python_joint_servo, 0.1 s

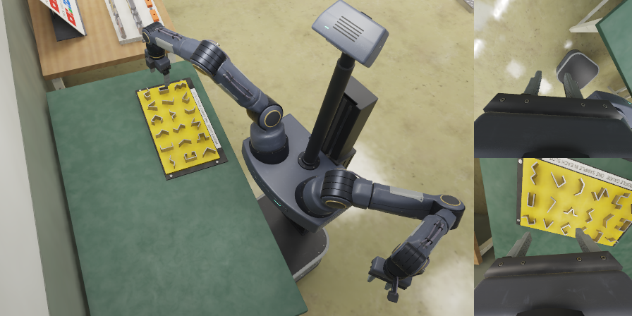R joints 9 31 -78 80 29 72 92, 271 -622 211, 1 -1 -100, -8 100 -1, 90. L joints 130 67 130 115 -70 111 23, 152 500 198, 0 0 -100, 48 -88 0, 45. Torso joints 578. Base. Camera 789 483 1457, -36 -41 -84, -80 60 6
right.servo_j([0.151, 0.546, -1.366, 1.398, 0.500, 1.257, 1.610])
right.gripper.move(0.090)
left.servo_j([2.262, 1.166, 2.274, 2.010, -1.229, 1.943, 0.405])
left.gripper.move(0.045)
torso.move(0.578)
base.move(0.000, 0.000, 0.000)

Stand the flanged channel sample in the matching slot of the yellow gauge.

right.servo_j([0.144, 0.540, -1.373, 1.383, 0.491, 1.278, 1.617])
right.gripper.move(0.110)
